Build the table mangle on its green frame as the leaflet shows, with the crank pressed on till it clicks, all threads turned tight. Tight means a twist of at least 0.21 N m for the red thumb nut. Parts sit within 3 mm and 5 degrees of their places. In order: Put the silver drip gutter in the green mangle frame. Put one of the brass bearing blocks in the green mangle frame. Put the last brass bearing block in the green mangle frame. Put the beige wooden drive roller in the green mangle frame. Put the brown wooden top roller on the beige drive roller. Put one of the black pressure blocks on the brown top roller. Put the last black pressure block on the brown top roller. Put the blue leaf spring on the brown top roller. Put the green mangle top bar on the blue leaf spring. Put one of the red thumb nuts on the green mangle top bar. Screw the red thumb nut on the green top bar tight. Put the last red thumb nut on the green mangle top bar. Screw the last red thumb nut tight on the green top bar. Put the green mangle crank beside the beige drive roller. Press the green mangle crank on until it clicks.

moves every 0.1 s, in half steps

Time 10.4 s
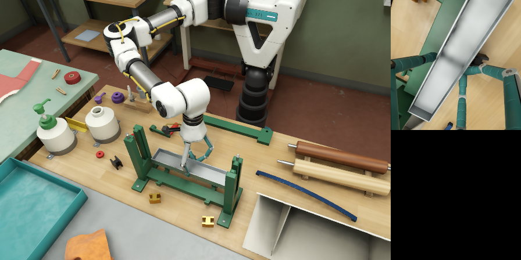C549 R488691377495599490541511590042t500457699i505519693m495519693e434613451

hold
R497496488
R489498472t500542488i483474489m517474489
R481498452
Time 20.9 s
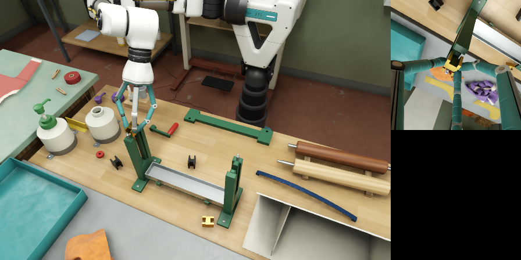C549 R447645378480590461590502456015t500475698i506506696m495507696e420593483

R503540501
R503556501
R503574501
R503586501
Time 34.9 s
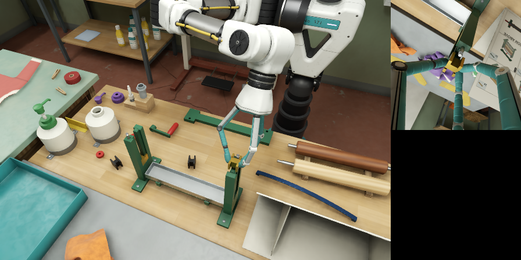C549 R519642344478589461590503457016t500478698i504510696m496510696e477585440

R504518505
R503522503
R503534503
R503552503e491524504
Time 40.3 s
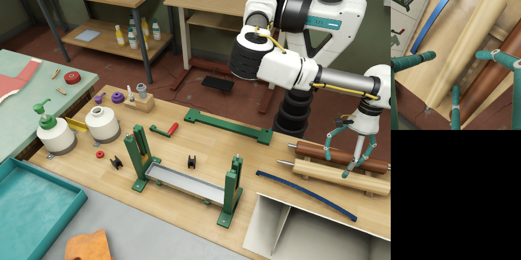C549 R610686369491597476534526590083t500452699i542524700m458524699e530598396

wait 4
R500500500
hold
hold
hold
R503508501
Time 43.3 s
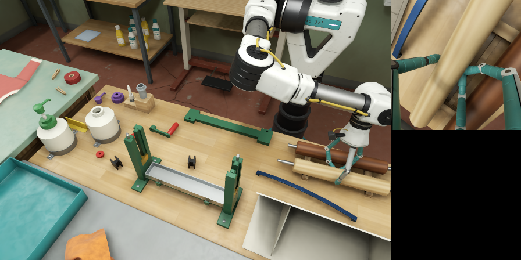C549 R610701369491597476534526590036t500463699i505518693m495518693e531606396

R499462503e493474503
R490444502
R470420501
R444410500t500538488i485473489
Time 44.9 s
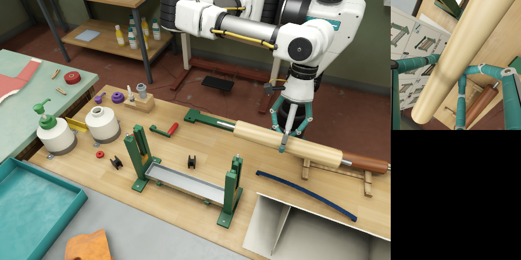C549 R552650367491597476537526589036t500463699i505517694m495517694e484581432

R383406496501502502500m513472490
R383404498t500538489
R383404498498502501500
R383406498t500539488i487472489m514472489
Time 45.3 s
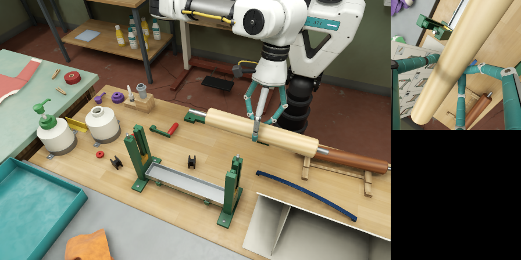C549 R535637367490597477537525589036t500462699i505517694m495517694e476579445

R383418498498504501500
R381440497e473502558
R379474498e472512556
R374510498501502502500e470526555
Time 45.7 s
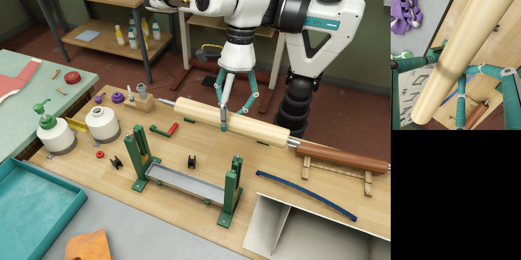C549 R512625366490597476539526589036t500462698i505517693m495517694e472579454

R373538498t500540487i486471489m515471488e468538555
R373554498499502503500
R385562498
R406564500498502501500
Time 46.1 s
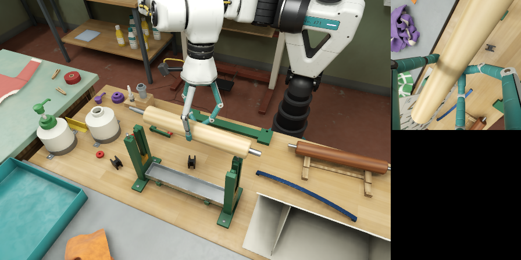C549 R490634365490597477539525588035t500462698i505516693m495516694e467585463

R436556501t500542487i485470488m515470488
R466542500
R488526503
Ri486471489
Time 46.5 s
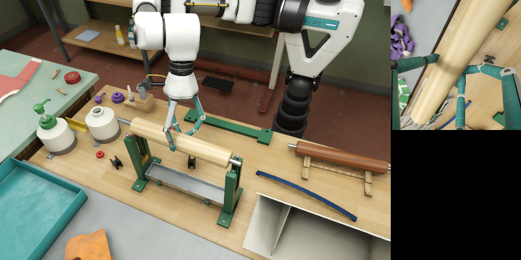C549 R481643365490597477540525588035t500462698i505516693m495516694e465590466

hold
hold
R504492500
hold
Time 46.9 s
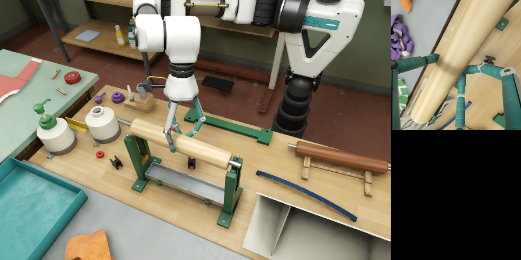C549 R481644365490597477540526588035t500462698i505516693m495516694e465591466

hold
R503496503497500497500i487471489m514470488
R502500506495500493500
R500508506494500491500
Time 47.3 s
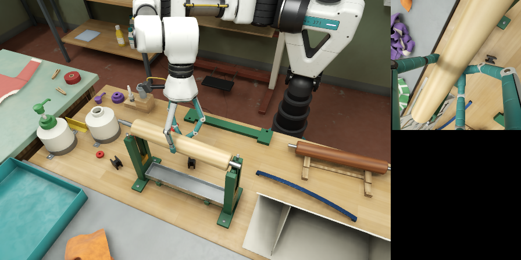C549 R481645365492597475540526588035t500462698i505516693m495516694e464591467

R500516506494500491500
R501522504495500493500
R503526503
R503532501
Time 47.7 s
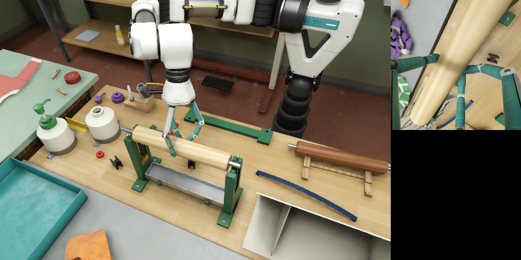C549 R481649365495596473541526587035t500462698i505516693m495516694e463594469

R503544503
R503560503i488470489
R505570502e496526506
R504578500e496528506
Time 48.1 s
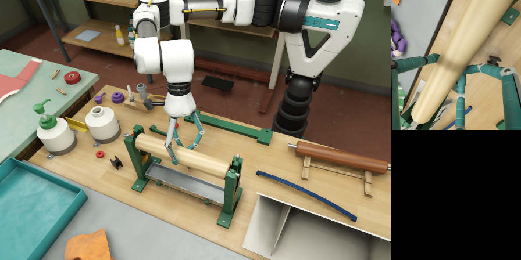C549 R481661365496596474541526587035t500462698i505516693m495516694e463598470

R504578500e497528503
R503578503e497530503
R503576501e498530501
R503562503m513469488
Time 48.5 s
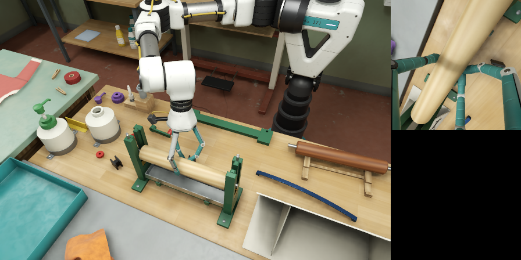C549 R481675365496596474542526587035t500462698i505516694m495516694e462603471

R503544503
R503526503
R503512501
R503504501
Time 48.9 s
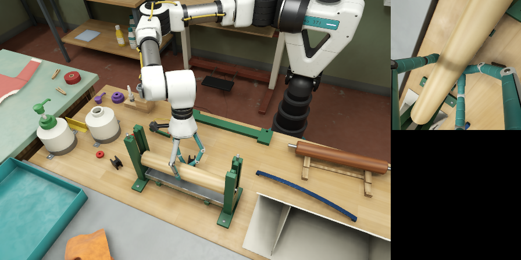C549 R481681365496596473542526587035t500462699i505516693m495516694e462605471

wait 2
R503498501t500533492i487482493m514481492
R503496501t500511498i497492498m504492498
R503494501t500499500i501500500m499500500
R503492501t500498500
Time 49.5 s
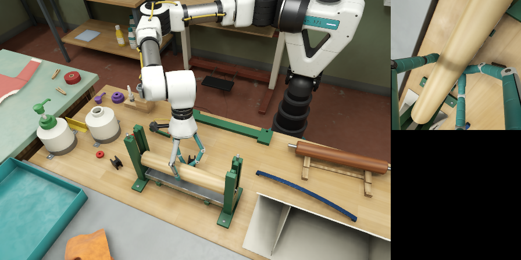C549 R481681365496596473541526587039t500459699i506518694m494518694e462606471

R503486501t500499500i502500500m498500500
R504474500t500499500i502500500m498500500
R508454503t500495500i509501501m491501501
R517438504499500503500t500488501i525508504m474508504
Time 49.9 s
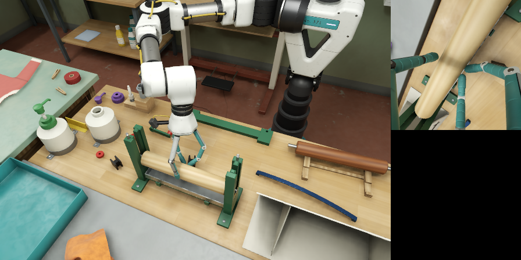C549 R482677365495596473541526587045t500457699i510520694m490520694e462605471

R541444512496500506500i533511504m465507504
R571460522495500510500t500496500i524504503m476504503
R602484531492500512500t500502500i509498501m492499501
R623500536492500512500i503497501m498499501e505486485
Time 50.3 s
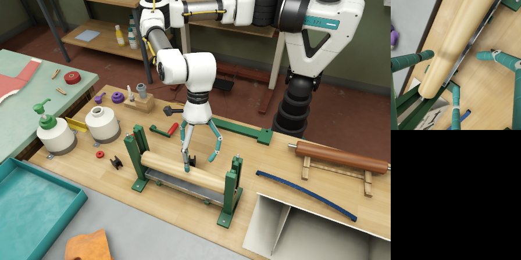C549 R493670368490595469540532586084t500449699i541525699m459525699e462601471

R633512538495498509500t500503500i498497500m503497500e508488471
R637516539501498502500i501500500m499500500
R635516537509498496500i501500500
R634516536517498489500
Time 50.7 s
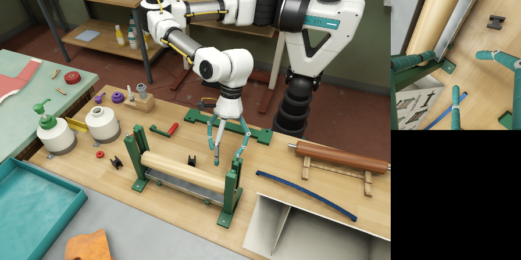C549 R515673375489595470539532586083t500451699i542524699m459524699e464600464

R633514534523496487500
R633516534525496486500e533498414
R635516533523496489500e536502411
R635516531520498490500e540502411
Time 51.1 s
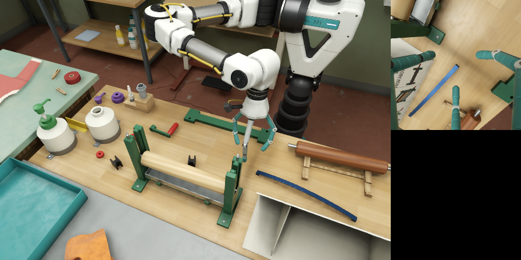C549 R537676381496598482539518590084t500451699i542524699m458524699e469599449

R636516529516498492500
R638516523512498493500
R640516516507496495500
R640516512502496495500
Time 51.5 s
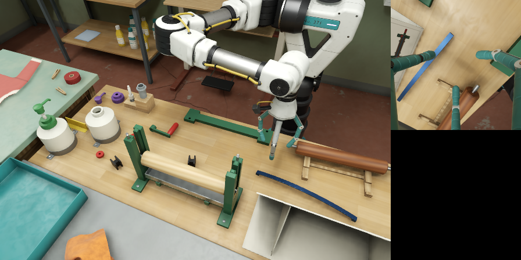C549 R560679384500599489538510592084t500451699i542524699m458524699e479600432

R640516512
R640516512496498495500
R640516512489498498500e594500412
R643518513481498501500
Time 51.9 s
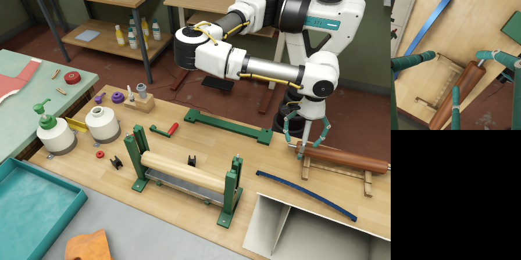C549 R583682386501599486537513592084t500451699i542524699m458524699e493602416

R643518515475498508500
R644518517468498512500
R641518516467500519500
R635518516469500521500
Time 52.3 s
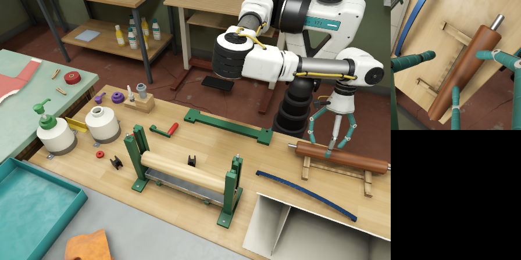C549 R603685387495596472535528589084t500451699i542524699m458524699e520599400

R610514513476502520500
R581510509482500515500
R545504506
R521500505495500504500
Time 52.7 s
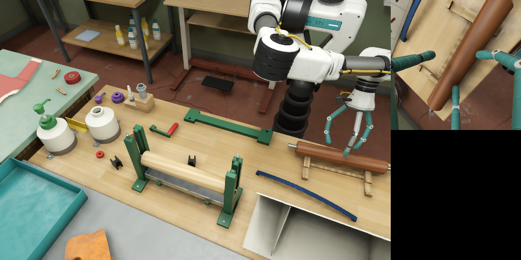C549 R618687388486591461532542585084t500451699i542524699m458524699e545598393

hold
hold
hold
hold
R501508502
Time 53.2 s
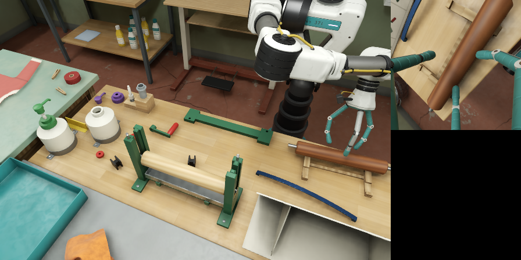C549 R618687388485591460532542585084t500451699i542524699m458524699e546598393

R501520502
R501538502
R501550502
R501556502
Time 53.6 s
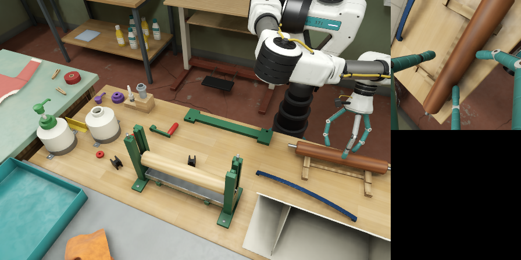C549 R618692388485591460532542585084t500451699i542524699m458524699e547601393

R501554502
R500542500
R500526500t500503500i498498500m502498500
R501514502t500508500i493496500m507495500
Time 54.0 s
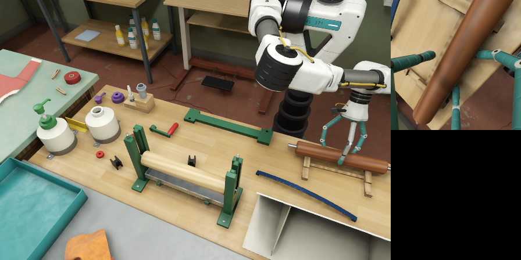C549 R618700388485591460532542585083t500452699i542524699m458524699e548605392

Rt500512500i490494500m510494500
Rt500512500i490494500m510494500
R503500501t500512500i490494500m510494500
Rt500499500i490494500m510493500
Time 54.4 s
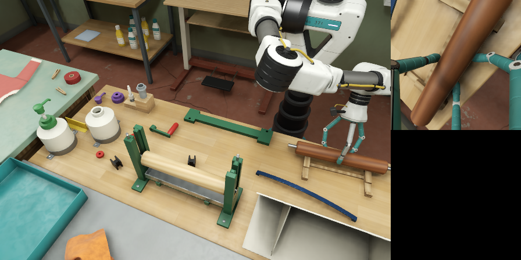C549 R618701388485591460532542585063t500462700i533520699m468520699e548605392

Rt500514497i484489496m516489496
Rt500530491i468479488m532479488
Rt500544485i457472478m543472478
Rt500542486i464472481m536472481
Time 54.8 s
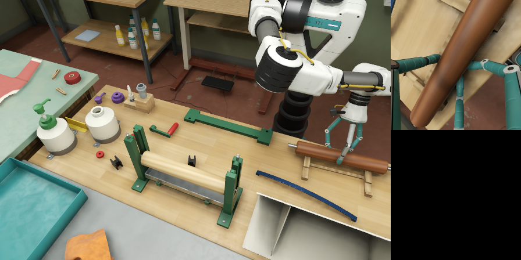C549 R618702388485591461532542585039t500464699i509519695m491519695e548606392

Rt500546485i471470483m529470483
Rt500544486i477472486m523471486
Rt500543486i479472487m521472487
R501488504t500541487i481473488m519473488
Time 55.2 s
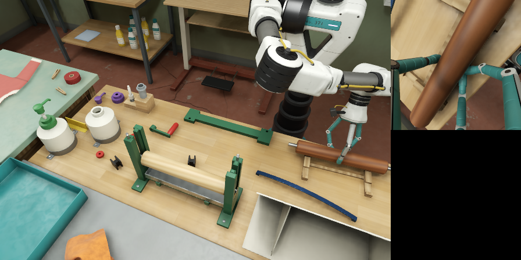C549 R618702388485591461532542585036t500464699i505518694m496518694e548606392

R501480504t500539488i483474489m517474489e496482501
R497462503t500538489i484475490m516475490
R492442501t500537490i485475491m515475491
R473420498i485476491
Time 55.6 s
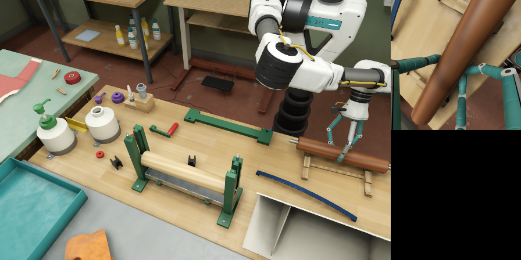C549 R617697388485591461532542585036t500464699i505518694m495519694e547602393

R448406493t500536490i486476491m514476491
R423398489t500535491i487477492m513476491
R406396485t500534491i488477492m512477492
R397396484500502500500t500533492i489478493
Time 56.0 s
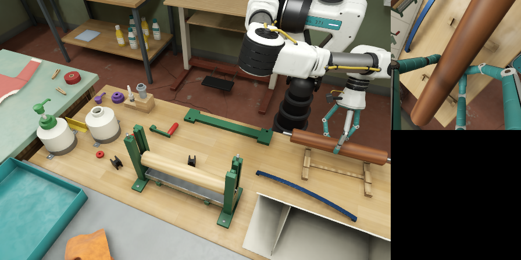C549 R607682386485591461532542585037t500464699i505518694m495519694e533593396

R393396484m511478493
R391396485t500532492i490479493m510478493
R391396485499502503500
R390396483t500531492i491479494m509479493e382448587
